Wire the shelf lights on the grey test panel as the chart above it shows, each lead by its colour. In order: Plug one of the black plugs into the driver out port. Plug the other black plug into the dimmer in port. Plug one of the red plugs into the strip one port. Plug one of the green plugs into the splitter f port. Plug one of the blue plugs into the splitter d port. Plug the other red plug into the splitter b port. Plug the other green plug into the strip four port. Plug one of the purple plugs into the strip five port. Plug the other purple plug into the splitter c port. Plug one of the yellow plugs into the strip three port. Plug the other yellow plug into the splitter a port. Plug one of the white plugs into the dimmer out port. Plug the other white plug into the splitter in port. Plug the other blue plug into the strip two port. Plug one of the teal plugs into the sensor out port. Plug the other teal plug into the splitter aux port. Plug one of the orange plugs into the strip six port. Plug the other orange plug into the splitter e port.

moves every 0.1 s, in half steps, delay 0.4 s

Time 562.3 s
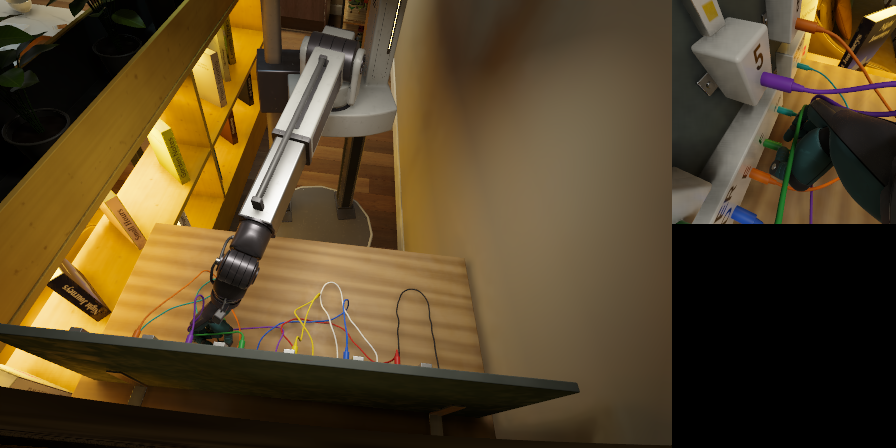C554 R449706304525582448406533507000t518535602i519559603m506535583r492530575l483531566e470653355

R499520485t500501500m500501503l500501504
R500518487m500501503r500501502
R499514491
R499510496i500499500m500501502l500500502
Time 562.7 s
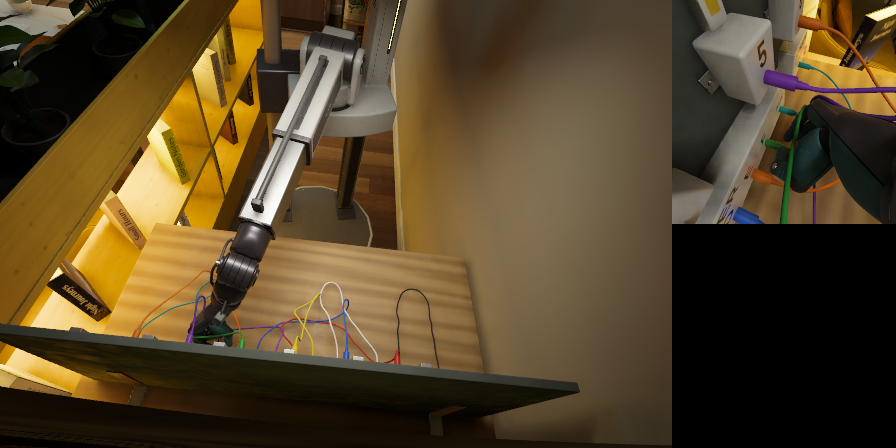C554 R449707303525582448406533508000t518535604i519559604m506534579r492529572l483531563e470654354

Rr499500501
Rm500500502l500501502
hold
Rt500501500m500500501
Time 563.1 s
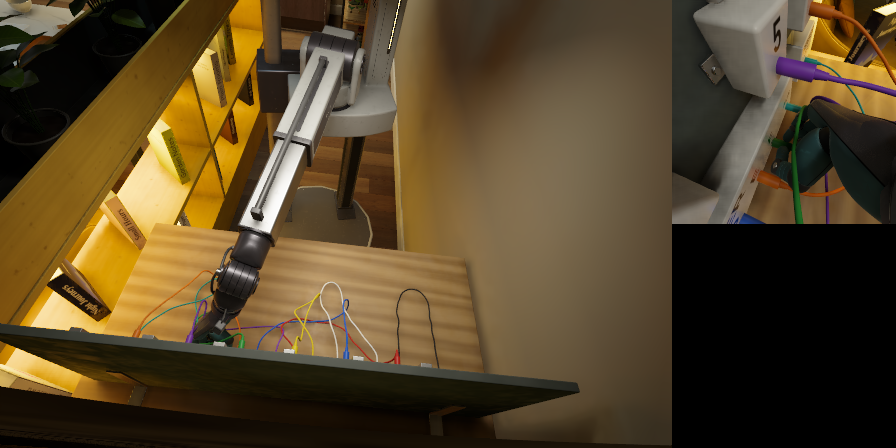C554 R449711300525582448406533508000t518536604i519559604m506535582r492531575l483531566e470657351

Rt500507497i501493497m500500499r500500498l501500500
Rt500508496i501493496m500499497r500499497l501500499
Rt500509496i501492496m500499497r500499496l501499498
R499504497t501510495i502492495m500499497r500499496
Rl501500498
R499504497501500498500t501511494i502491495m500500498r500500497
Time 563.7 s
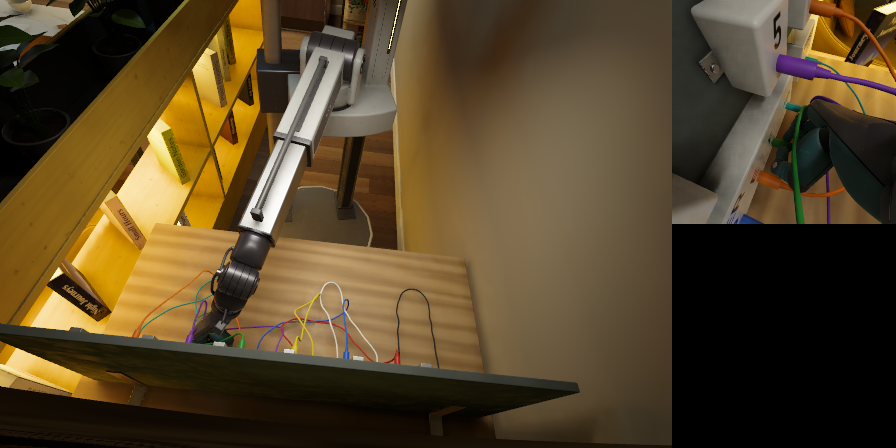C554 R450711300525582448406533507000t518536604i519558604m506535584r491531576l482532568e470658351

hold
Rt501513493i501490494m500500498r500500497
hold
R499506496t501514492i501489493l501500500
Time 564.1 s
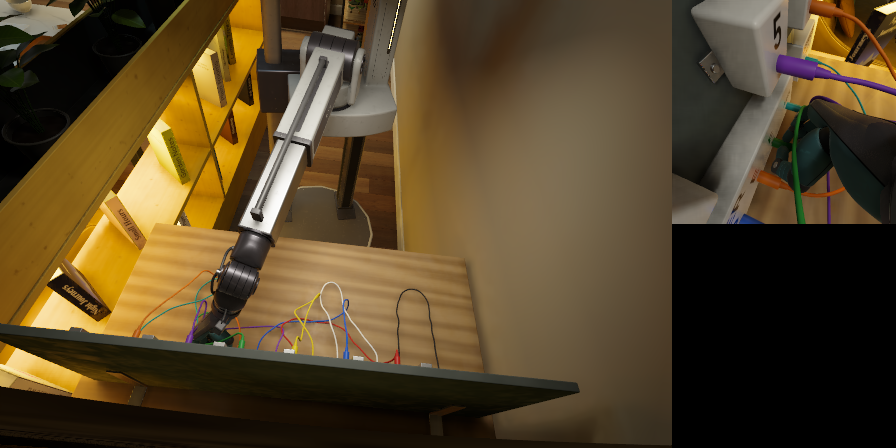C554 R450711300525582448406533507000t518536604i520557603m507534581r491530573l482531565e470658351

R500508494t502515491i503488492m500499499l501500499
R501508490
R500508487t502516490i502487491m500499499r500499497
R500508487
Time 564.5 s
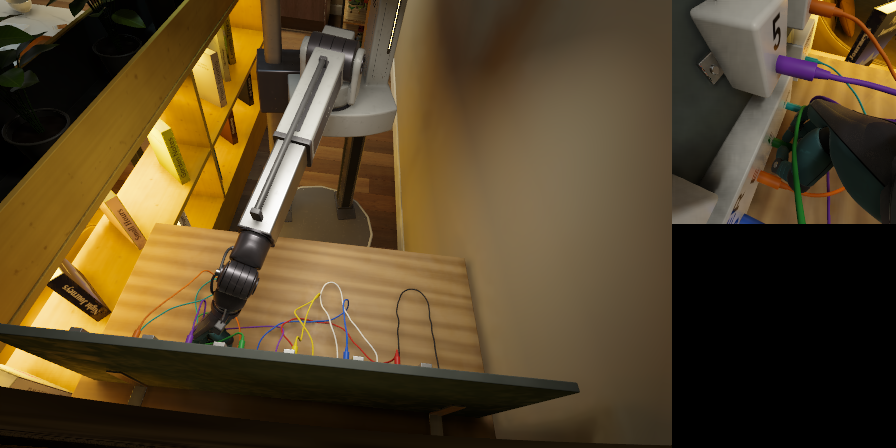C554 R450711300525582448406534507000t517536604i519557603m507534579r492530572l482531564e470658351

R499508485t503517489i503486490m500500499l501500500
R499506483
R498506480t504518489i503485490m500500498r500500498l501500500
hold
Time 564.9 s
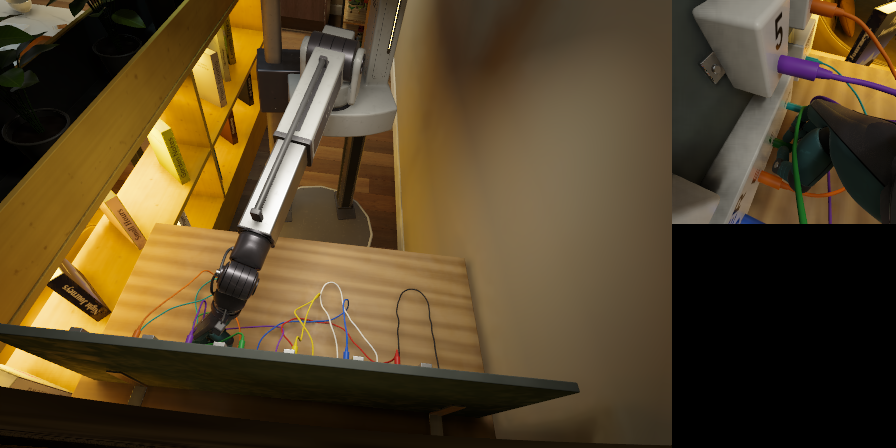C554 R450711300525582448406534507000t517537604i519557603m507533578r492530571l483531563e470658351

Rt505519488i503484489r500500497l501500500
R499508489
R500508494t506520487i504483488m500500499l501500499
R499506497
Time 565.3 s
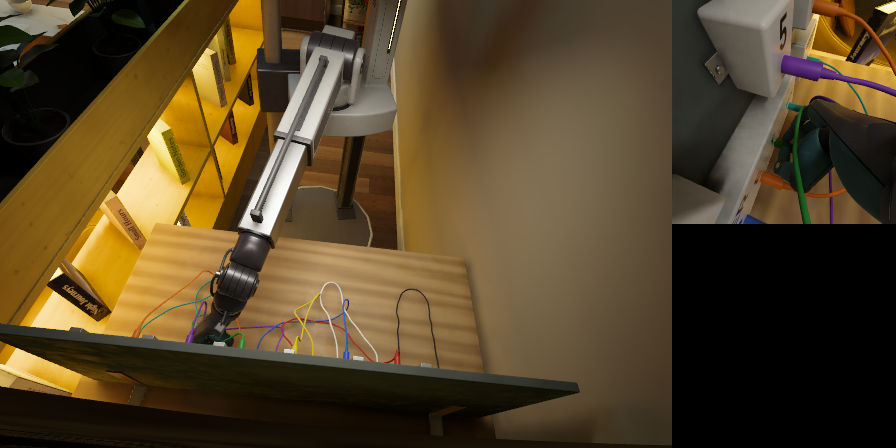C554 R450711299525582448406534508000t515537604i519557603m507533577r492529570l483531562e470658350

R499506502t506521485i504482486m500500498r500500497
hold
Rt505523484i504482485l501500500
hold
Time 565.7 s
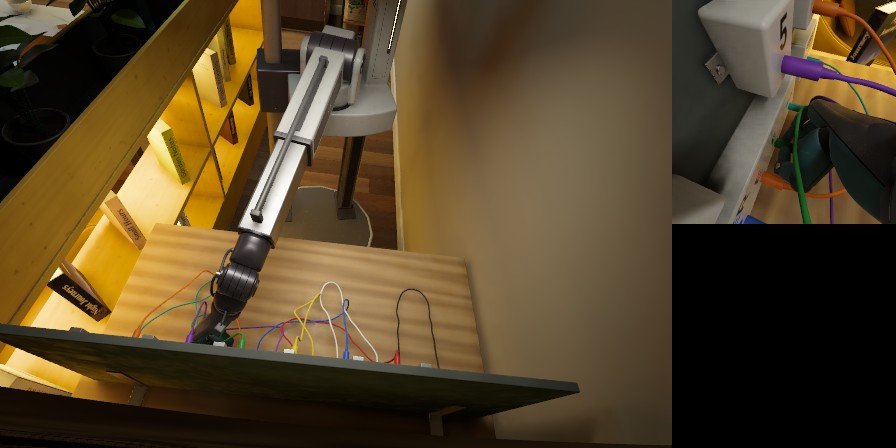C554 R450711299525582448406534507000t515537604i519557603m507533575r492529568l483531561e470658350

Rt505524483i505481484m500499499r499500497l501500500
hold
R499506497t505524481i505480483m500500499l501500500
R500506494
R499506491t505525480i505479482m500500499l501500500
R500506487
R499504483t506526479i506478481m500500498r500500497l500500499
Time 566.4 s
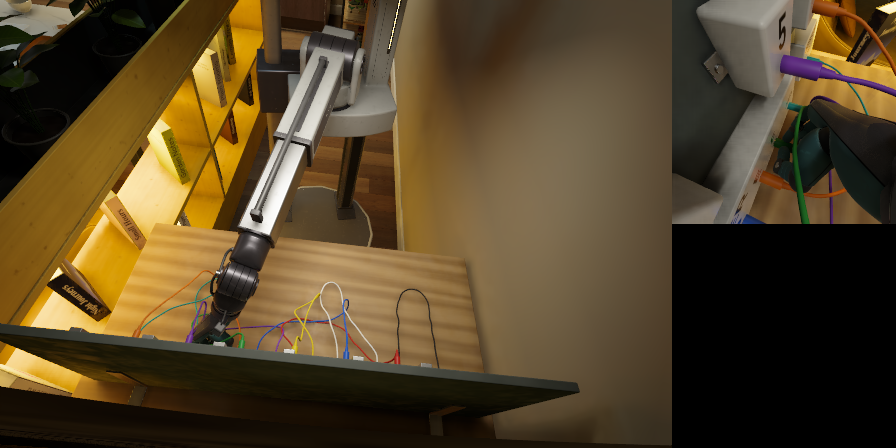C554 R450711300525582448406534507000t516537604i519557603m507533573r492529566l483531559e470658350

R500504481
R501506479t507527478i506477479
R501508479
R499510478
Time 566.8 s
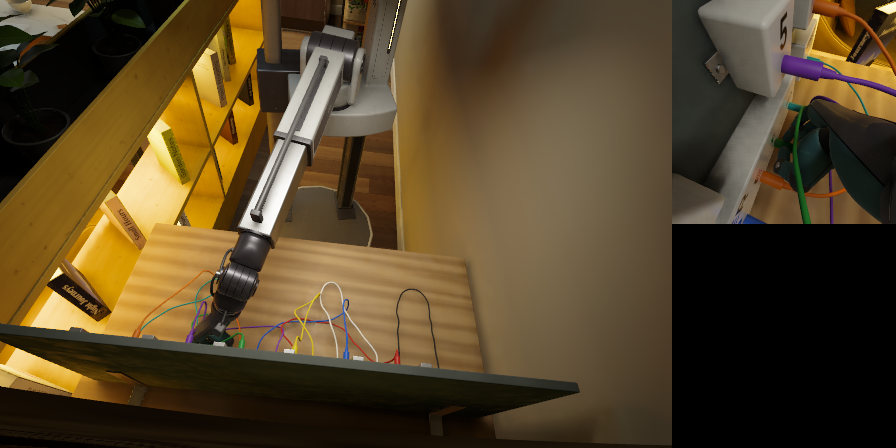C554 R450711299525582448406534508000t515537604i519557603m507533572r492529566l483531558e470658350

R497512478
hold
R499510478
hold
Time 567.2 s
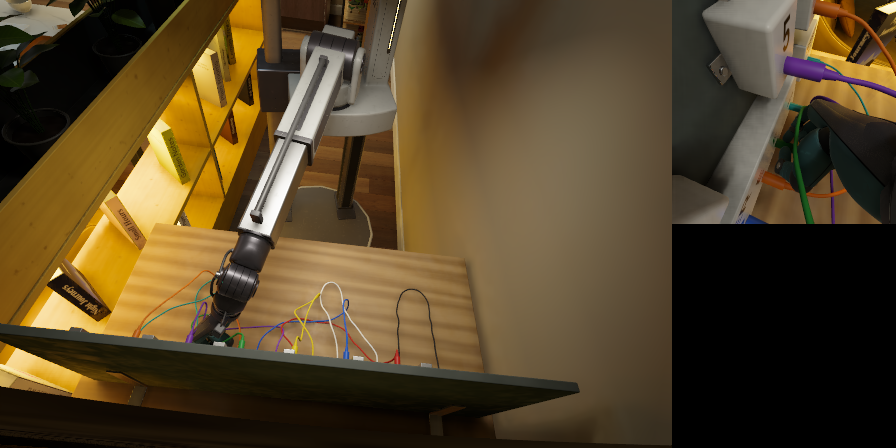C554 R450711299525582448406534508000t514538604i519557603m507533571r492529564l482530557e470658349

hold
R499510485
R499508491
R499508497
R498508499
R498508499
hold
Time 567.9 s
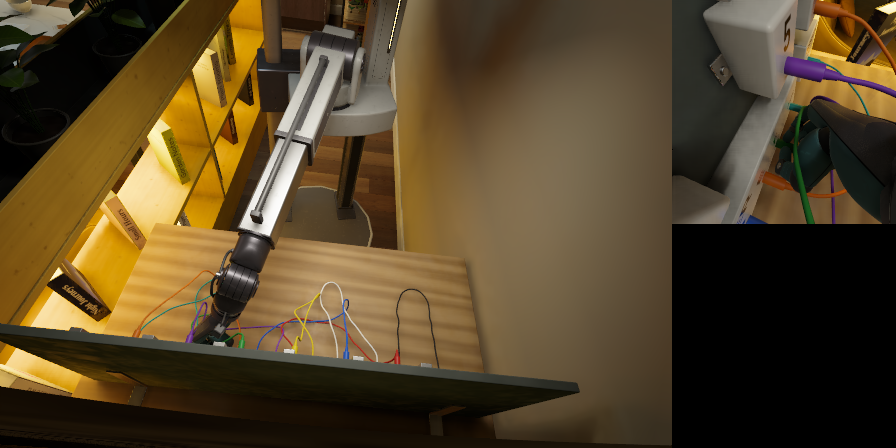C554 R450711299525582448406534508000t514538604i519557603m507533571r492529564l482530557e470658349

hold
Rt506525480i505479482r499500500l501500501
Rt504514491i502490492m500501503r499501506l501501506
Rt502498498i499504500m500501508l500501512
Rt501491500i498510502m500503511r500502512l500501508
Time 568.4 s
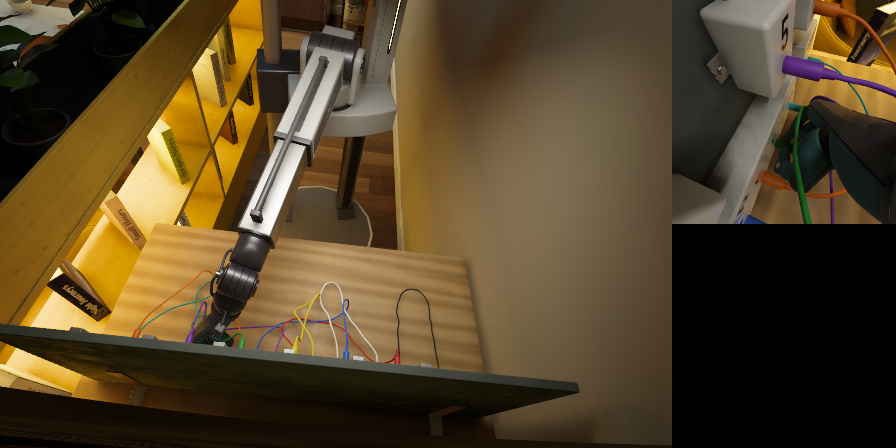C554 R450711299525582448406534507000t515537604i519557603m507533571r492529564l482530557e470658350

R499506497t502490501i498512503
Rt501490502i498511503m499502505l501501502
Rt502494500i498508501m499501503r499501503l500501504
Rl500501504
R497500501t501499499m500500502
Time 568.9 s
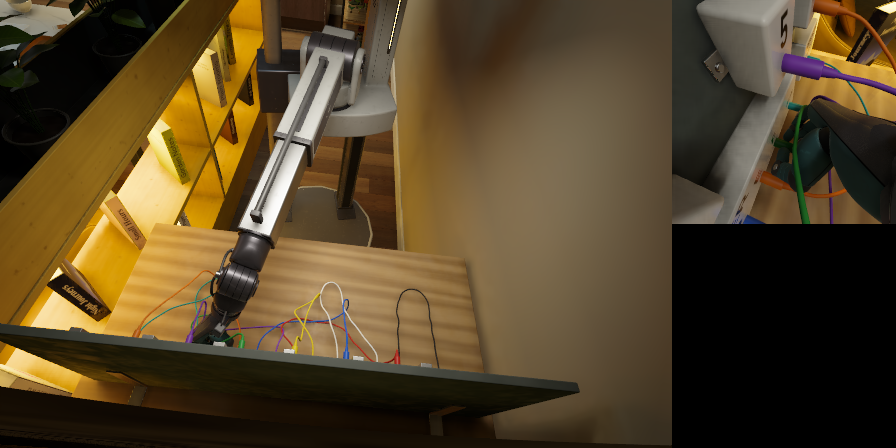C554 R450711299525582448406534508001t516532604i519562604m507535580r492530574l482531566e470658350

R496496505t499504499i500497499m500500503r500500499
R499488515t500511497i502489496m500499499r501499496l501500498
R504482527t500518493i503482491m500498496l501499496
R510478539500500500500t501518493i503483490r500499496l502499496
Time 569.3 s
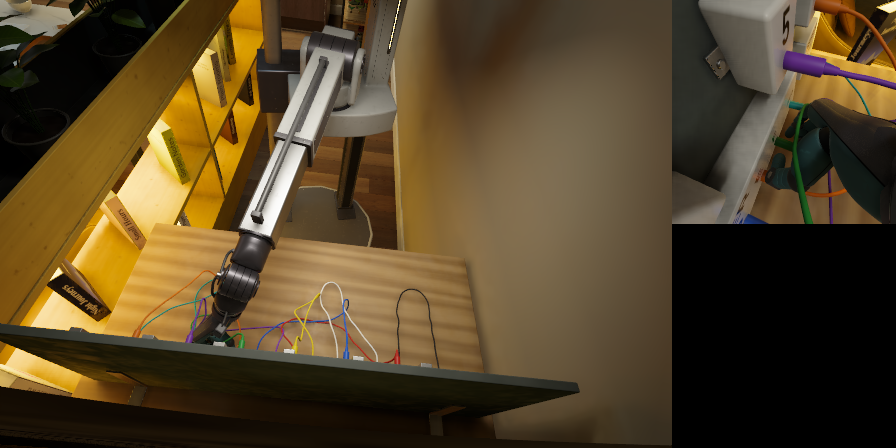C554 R450711299525582448406534508013t519525604i517569605m506536584r491531578l482532569e470658350

R517478550499500502500t501510497i502491496m500498496r500499496l501499496
R524478554499500504500t499488505i497514507m500501503r500501503l500500504
R528480554m500501503r500501503l499500504
R533482551501500503500m500502504
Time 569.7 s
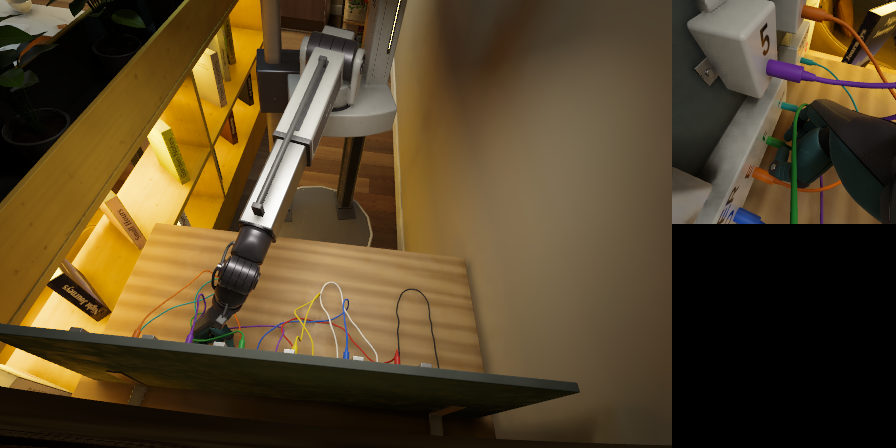C554 R450708304525582448406534508000t518537600i520556600m506535582r492531576l483532567e471656354

R537482548m500501503l500501502
R540478543501498503500m500501503
R543472536
R542462527502500501500l500501501
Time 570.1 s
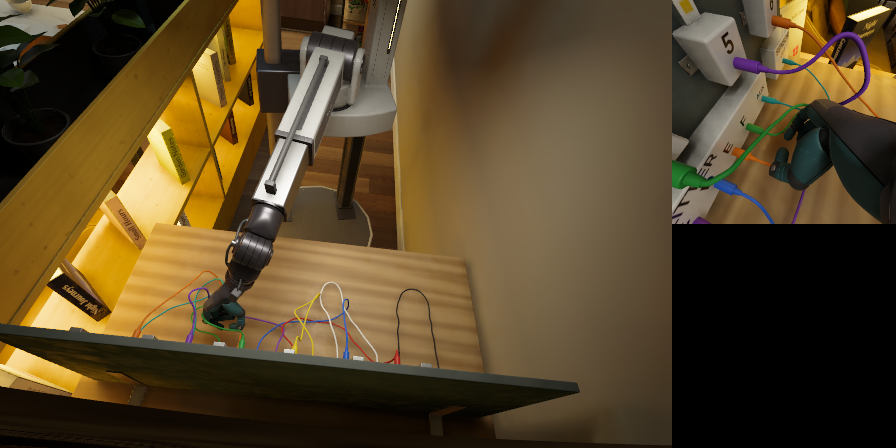C554 R456704316523582447406532508003t518531603i518565604m506535583r492531577l482531568e476652366

R537454517504500501500
R531448502l500501501
R523444489
R515444475503498499500
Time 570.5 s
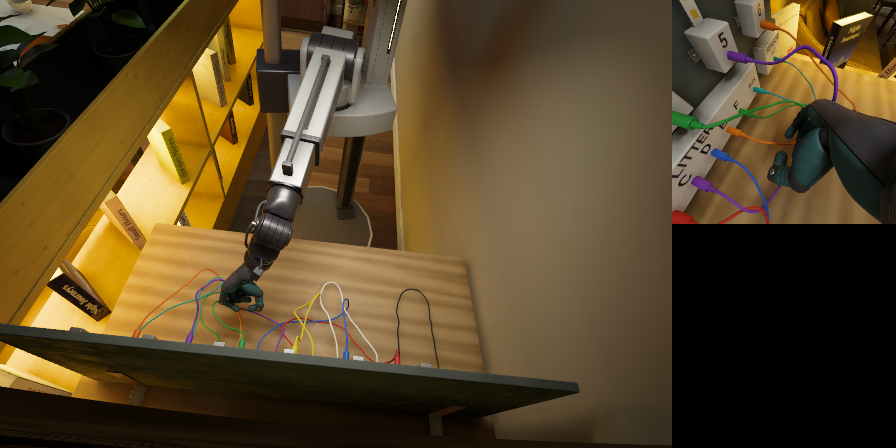C554 R465698325522582448405530507008t517529604i518567605m506536586r492531578l482532569e485647376

R507448467l500500501
R500456456503500499500
R493466447503500499500
R488480443503498499500
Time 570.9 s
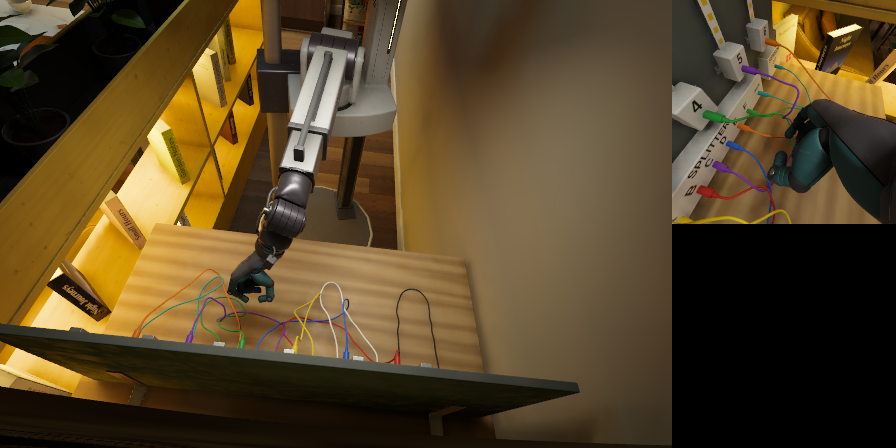C554 R471686325522584450405529508008t517529604i518567605m506536587r492531578l482532570e491638377

R486494442
R488504447501500498500
R491510459
R493510470500500500500
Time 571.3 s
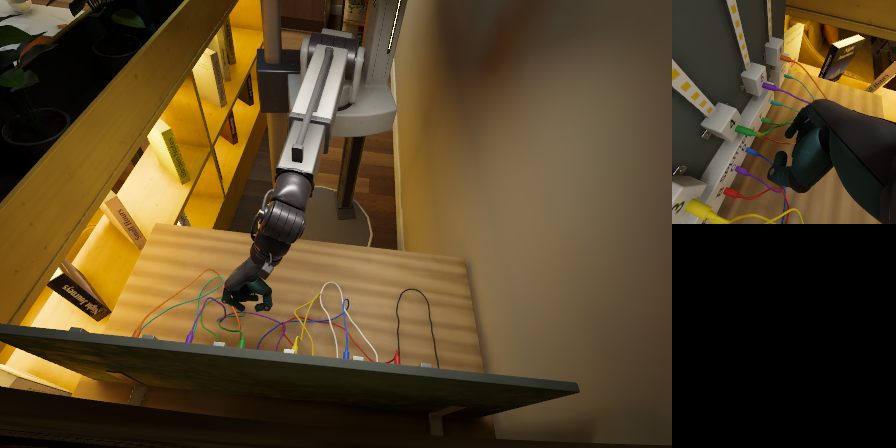C554 R471678317523584451405530508008t517529604i518567605m506536587r492531578l482532570e490629367

R496508482
R497504491
hold
hold
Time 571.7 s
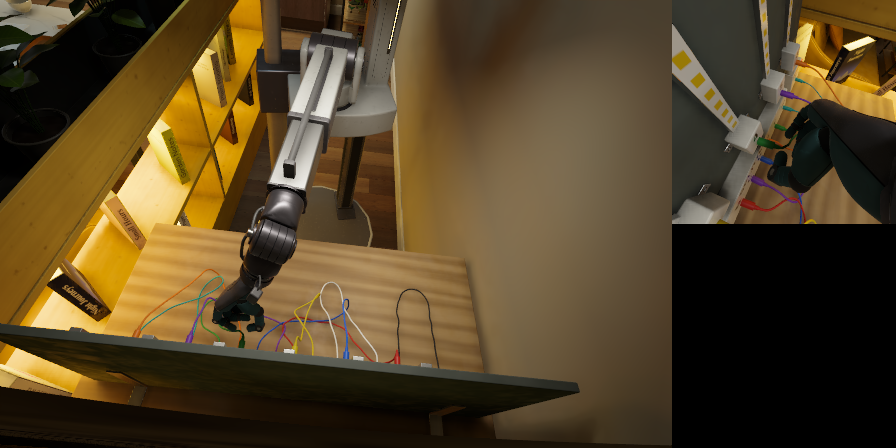C554 R468678305524585453405531508008t517529604i518567605m506536587r492531578l482532570e487628355

hold
R501510490
R502518482
R501522479
R501522484
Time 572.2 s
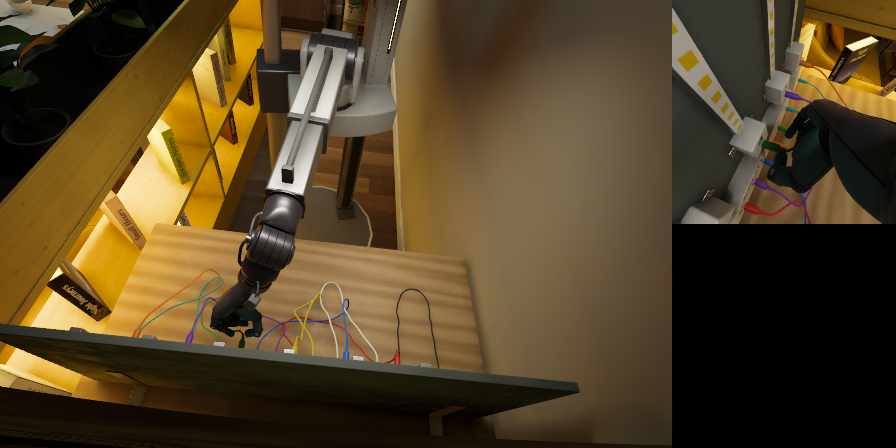C554 R468679303524585452405531507008t517529604i518567605m506536587r492531578l482532570e486629353

R501520490
R502516494
R501508496
hold
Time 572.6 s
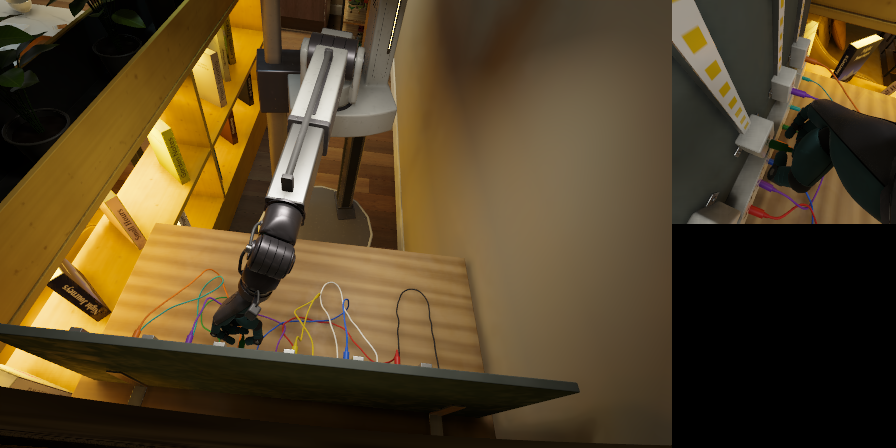C554 R468682300524585452405531508008t517529604i518567605m506536587r492531578l482532570e487632350

hold
Rt500501500i500498500
Rt500505500i501495499
hold
